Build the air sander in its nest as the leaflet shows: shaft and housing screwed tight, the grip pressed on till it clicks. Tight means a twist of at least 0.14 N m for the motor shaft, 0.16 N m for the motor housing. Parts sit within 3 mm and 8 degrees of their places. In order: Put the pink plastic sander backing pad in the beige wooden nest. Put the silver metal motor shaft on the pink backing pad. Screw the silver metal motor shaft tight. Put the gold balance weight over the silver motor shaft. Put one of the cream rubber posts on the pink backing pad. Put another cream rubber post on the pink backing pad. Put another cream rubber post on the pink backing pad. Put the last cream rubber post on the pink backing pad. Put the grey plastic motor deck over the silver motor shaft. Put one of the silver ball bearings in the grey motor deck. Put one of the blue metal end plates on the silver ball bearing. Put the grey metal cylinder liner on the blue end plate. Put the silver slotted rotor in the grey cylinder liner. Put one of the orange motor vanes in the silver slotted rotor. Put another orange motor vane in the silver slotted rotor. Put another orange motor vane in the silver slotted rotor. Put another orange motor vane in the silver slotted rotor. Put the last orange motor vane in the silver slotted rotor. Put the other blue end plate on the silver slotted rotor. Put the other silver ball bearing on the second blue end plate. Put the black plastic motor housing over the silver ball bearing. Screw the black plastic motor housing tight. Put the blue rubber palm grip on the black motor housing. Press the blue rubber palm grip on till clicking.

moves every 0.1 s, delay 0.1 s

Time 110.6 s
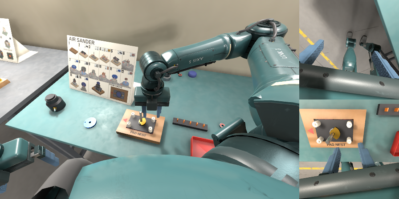C548 R506600318501600498600499495044e580537334 L425597265500600500586500551110e376531209 E470548

R507486541487542497500e509499496
R505490538485540499500e506500497
R502493537484538501500
R500494535484536504500
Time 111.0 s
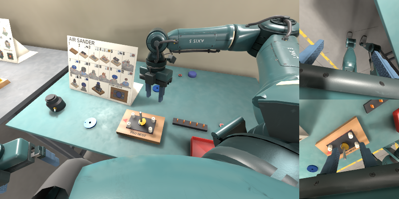C548 R509594334498598480581489442046e584536332 L425598265500600500586500551110e376532209 E470548

R498494533484535507500
R497496531484534509500
R494496531485533511500
R493497530486532513500
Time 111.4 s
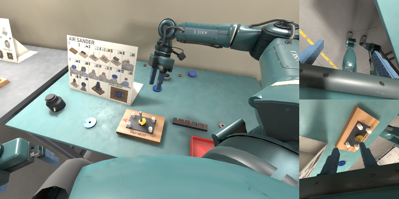C548 R508590348475589463544476413046e587538331 L425597265500600500586500551110e376531208 E470548

R492498528487531515500
R491498527489530517500
R489498526491530519500
R488499526493529520500
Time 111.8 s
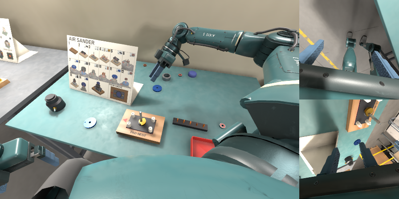C548 R504589360441573465509464407046e592543328 L425597265500600500586500551110e376531208 E470548

R487499524495528521500
R486499523497527521500
R486499522498526521500e512510489
R487500518500522518500e507510493
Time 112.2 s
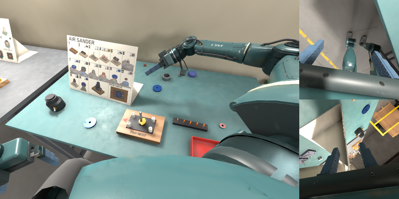C548 R499589370414549490484454413046e598547323 L425597265500600500586500551110e376531208 E470548

R490502513501517514500e504511495
R493502507502511509500e502509497
R497501503
hold
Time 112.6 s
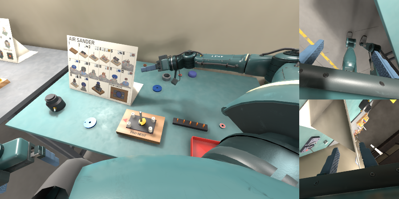C548 R495589377406530513472449418046e600551321 L425598265500600500586500551110e376531208 E470548

R500500500
hold
R496501500500500500482
R487503500
R478506500
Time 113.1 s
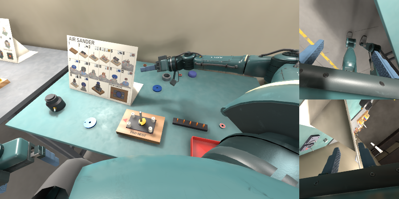C548 R494590377405529514472450418037e600552321 L425597265500600500586500551110e376531209 E470548

R472508501
R472508502
R476507503
R481506503499500500500
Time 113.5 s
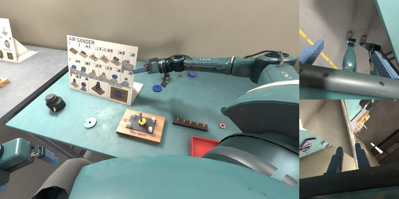C548 R483593377406530514472449418028e593555325 L425598265500600500586500551110e376531208 E470548

R484505502
R489503501
R495502501
hold
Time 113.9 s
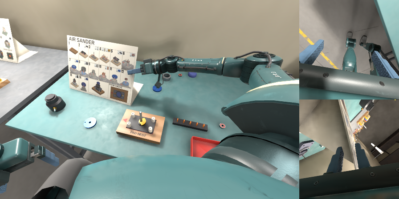C548 R477594378405530513472449419028e588557328 L425598265500600500586500551110e376531208 E470548

hold
R500499500500500500472
hold
hold
hold
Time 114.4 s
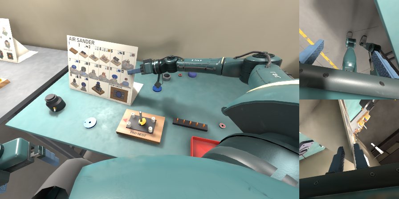C548 R477594378405530513472449419018e587557328 L425598265500600500586500551110e376531209 E470548

hold
hold
hold
R501503500499501499500
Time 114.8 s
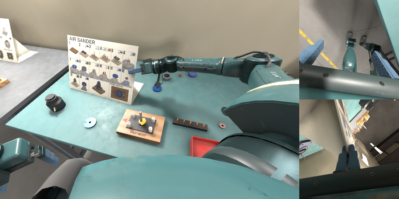C548 R477594378405529513473450418003e587557328 L425598265500600500586500551110e376531209 E470548

hold
hold
R495497498499502499500
R487491495499504500500
R473491491499507500500
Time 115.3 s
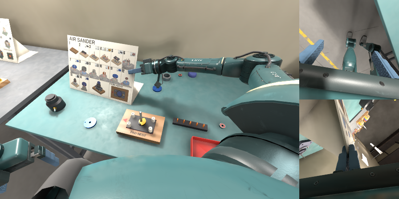C548 R476594378405529514472450418003e587557328 L425598265500600500586500551110e376531209 E470548

R463494487499509501500
R458496483500510502500
R459496483500510502500
R461497484500511502500
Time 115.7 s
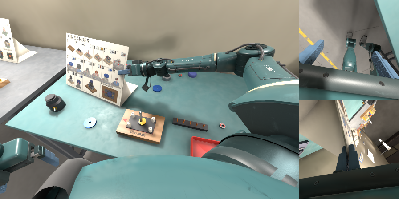C548 R463592373409531527460450423003e580551333 L425598265500600500586500551110e376531208 E470548

R462497485500511502500
R462498485500511502500
R463498485501510502500
R463498485501510502500
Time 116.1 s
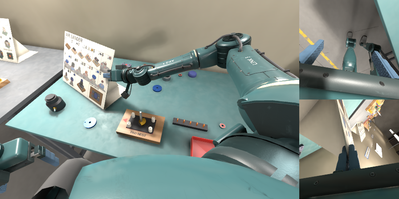C548 R447592366415531542447449432003e564547338 L425598265500600500586500551110e376531209 E470548

R463498486501509501500
R466499487501507501500
R471501488501505502500
R482505493500503502500
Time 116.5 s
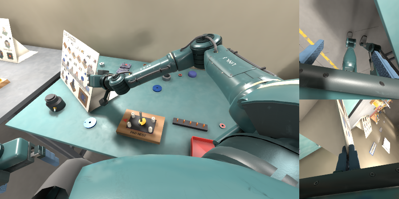C548 R432592360422531554438450440003e545548338 L425598265500600500586500551110e376531209 E470548

R493507497
R500506499
hold
R500501500
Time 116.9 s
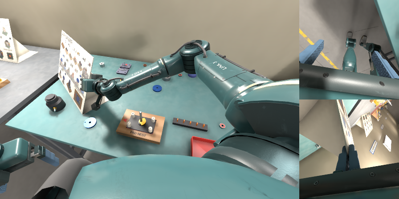C548 R428594359423529557437450441003e540552337 L425598265500600500586500551110e376531208 E470548

hold
R500501500499500500525
hold
hold
hold
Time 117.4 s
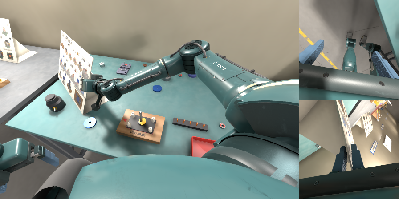C548 R428594359423530557437449441017e540552337 L425598265500600500586500551110e376531208 E470548

R500500500
hold
R501500499
R507497494
R515494489
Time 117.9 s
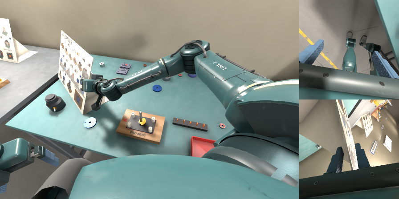C548 R428594358423530557437449442028e540552337 L425598265500600500586500551110e376531208 E470548

R522491484
R526490481
R523491483e519492502
R517494487
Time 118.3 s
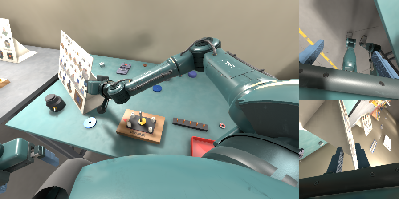C548 R437591351423530557437449442028e547550338 L425598265500600500586500551110e376532208 E470548

R509497493
hold
hold
hold
R511501501498507497540
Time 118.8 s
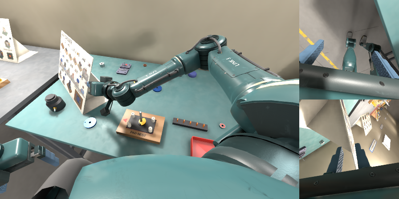C548 R441590349423530557437449441028e551549338 L425598265500600500586500551110e376532208 E470548

R523502502495515495540
R537503502492524493540
R547505502489531492540
R553506502487535492540e492497500
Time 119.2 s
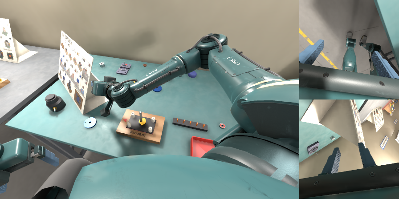C548 R449590350437538568424450458046e551548339 L425598265500600500586500551110e376532209 E470548

R556506503486536492540
R557505503486537494500
R557507502486537496500
R557507503486537499500e509506499
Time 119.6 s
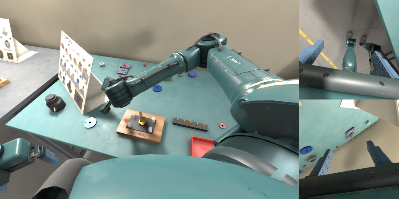C548 R472593351480557580411456509082e550548339 L425598265500600500586500551110e376532209 E470548

R557507503486537500500e516495501
R557506503486537502500e521484501
R556506503487537504500e525476500
R557506503488537505500e531476498
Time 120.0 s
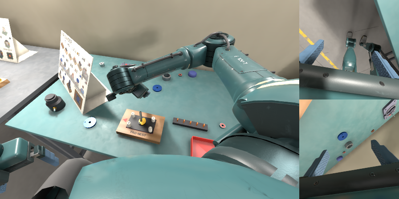C548 R495595352518572567429463560095e556546339 L425597265500600500586500551110e376531208 E470548

R557506503489537506500e535477495 Le500500500
R556506503491537508500e541480491
R556506502492537509500e546489487
R556506502493536509500e549499483
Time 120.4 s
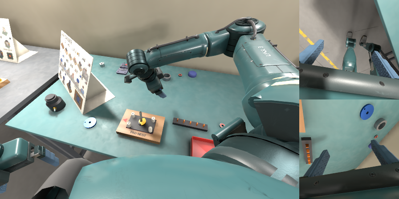C548 R518598354539584538474471592095e570537337 L425597265500600500586500551110e376531208 E470548

R555506502495535509500
R553506502497534509500
R551506502498533509500
R550506502499532509500
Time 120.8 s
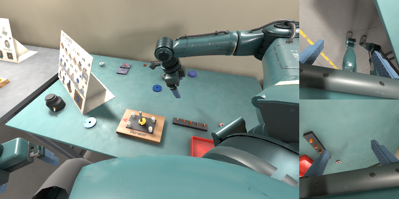C548 R540600355539591510526478594095e590537329 L425597265500600500586500551110e376531208 E470548

R550506502501532509500
R550506502502532508500
R550506502502532507500
R550505502503532507500
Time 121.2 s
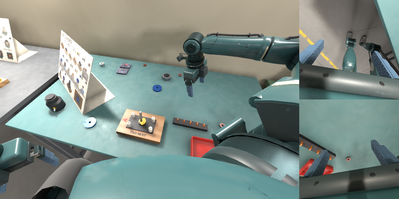C548 R561603357527596494568485572095e607540316 L425597265500600500586500551110e376531208 E470548

R550506502504532506500
R551506502505533506500
R552507502505534505500
R554507502505535504500
